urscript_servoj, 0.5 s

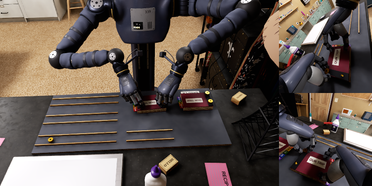R joints 53 39 -67 123 33 -71 83, 486 -28 813, 1 42 -91, 100 5 3, 47, tips 15 16 124, 24 78 125, 7 78 125, -10 40 66, -21 39 59. L joints 107 38 -123 113 68 -34 43, 506 74 815, 0 1 -100, -70 72 0, 15, tips 15 -32 124, 24 -62 125, 6 -61 125, -10 -40 66, -21 -39 59. Torso joints 571. Base. Camera 1180 -25 1491, -74 -1 -68, 2 100 -4
servoj([0.9299, 0.6819, -1.1725, 2.1546, 0.5809, -1.2318, 1.4528]) # right
rq_move(130) # right
set_thumb([0.015, 0.016, 0.124]) # right
set_index([0.024, 0.078, 0.125]) # right
set_middle([0.007, 0.078, 0.125]) # right
set_ring([-0.010, 0.040, 0.066]) # right
set_little([-0.021, 0.039, 0.059]) # right
servoj([1.8671, 0.6667, -2.1403, 1.9761, 1.1782, -0.5886, 0.7435]) # left
rq_move(216) # left
set_thumb([0.015, -0.032, 0.124]) # left
set_index([0.024, -0.062, 0.125]) # left
set_middle([0.006, -0.061, 0.125]) # left
set_ring([-0.010, -0.040, 0.066]) # left
set_little([-0.021, -0.039, 0.059]) # left
set_torso([0.571])
set_base([0.000, 0.000, 0.0000])

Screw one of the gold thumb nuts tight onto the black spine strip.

servoj([0.9237, 0.6800, -1.1789, 2.1356, 0.5996, -1.2277, 1.4465]) # right
rq_move(125) # right
set_thumb([0.015, 0.017, 0.124]) # right
set_middle([0.004, 0.081, 0.127]) # right
servoj([1.7729, 0.6836, -2.0342, 1.7842, 1.9306, -0.6055, -0.4342]) # left
rq_move(255) # left
set_thumb([0.017, -0.055, 0.115]) # left
set_index([0.022, -0.048, 0.121]) # left
set_middle([0.005, -0.049, 0.119]) # left
set_ring([-0.010, -0.040, 0.061]) # left
set_little([-0.020, -0.040, 0.055]) # left
set_torso([0.570])
set_base([0.000, 0.000, 0.0004])
